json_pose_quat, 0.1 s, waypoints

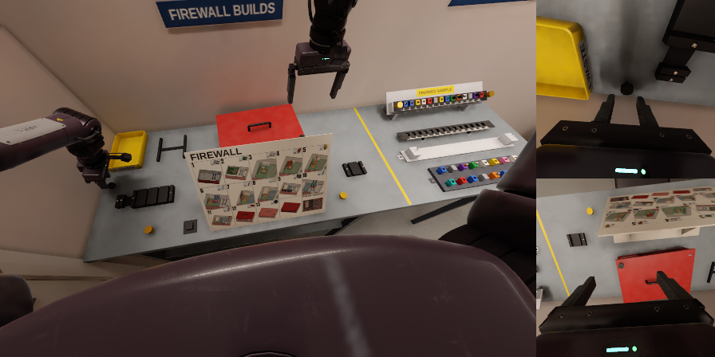R 536 -201 340, 0 0 -100, 0 100 0, 110. L 551 541 54, -2 40 -91, -100 -6 0, 39. Base. Camera 122 -10 666, 48 -8 -87, -17 -99 0
{"right": {"position": [0.536, -0.201, 0.340], "rotation": [0.001, 0.000, -1.000, 0.000], "gripper": 0.110}, "left": {"position": [0.551, 0.541, 0.054], "rotation": [0.143, -0.711, 0.672, 0.149], "gripper": 0.039}, "base": [0.000, 0.000, 0.000]}

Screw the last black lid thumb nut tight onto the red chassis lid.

{"right": {"position": [0.535, -0.200, 0.341], "rotation": [0.000, 0.000, -1.000, 0.000]}, "left": {"position": [0.549, 0.540, 0.027]}}
